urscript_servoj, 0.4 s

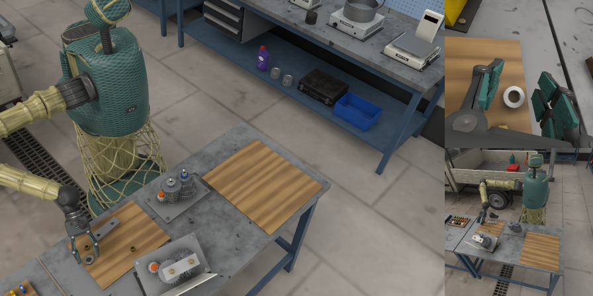R joints 127 81 46 119 -129 -55 66, 737 -517 64, 69 -16 -71, -23 -97 -1, 55. Torso joints 574. Base. Camera 1598 -658 1455, -51 47 -72, 64 77 5
servoj([2.2106, 1.4073, 0.8019, 2.0789, -2.2592, -0.9596, 1.1494])
rq_move(130)
set_torso([0.574])
set_base([0.000, 0.000, 0.0000])

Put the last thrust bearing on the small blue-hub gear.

servoj([2.2002, 1.4085, 0.7937, 2.0752, -2.2791, -0.9472, 1.1599])
set_base([0.000, 0.000, -0.0001])
